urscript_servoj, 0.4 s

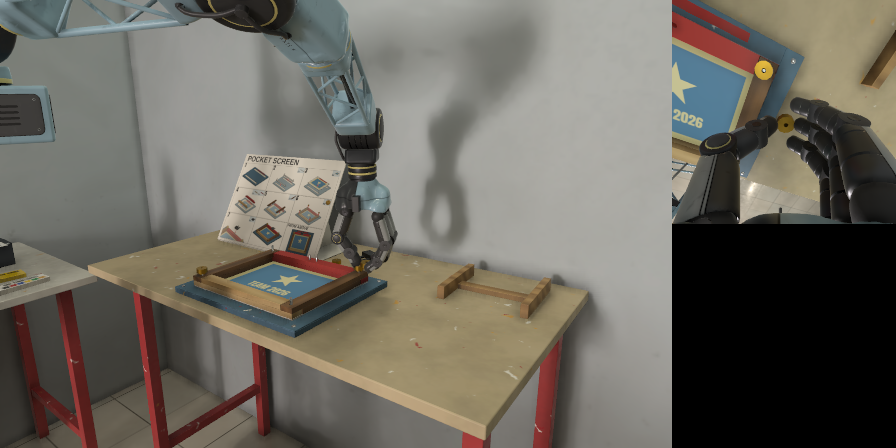R joints 53 86 63 100 89 -60 -87, 721 -106 100, 4 2 -100, 68 -73 1, 21, tips 0 -20 175, 30 16 176, 0 24 179, -30 15 176. Torso joints 788. Camera 168 -948 433, 48 84 -25, 86 -50 -2
servoj([0.9271, 1.4974, 1.1060, 1.7385, 1.5541, -1.0554, -1.5214])
rq_move(220)
set_thumb([0.000, -0.020, 0.175])
set_index([0.030, 0.016, 0.176])
set_middle([0.000, 0.024, 0.179])
set_ring([-0.030, 0.015, 0.176])
set_torso([0.788])

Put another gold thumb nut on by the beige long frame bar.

servoj([1.0076, 1.4633, 1.0759, 1.8874, 1.5099, -1.0094, -2.0097])
rq_move(245)
set_thumb([0.000, -0.014, 0.172])
set_index([0.030, 0.017, 0.176])
set_middle([0.000, 0.012, 0.175])
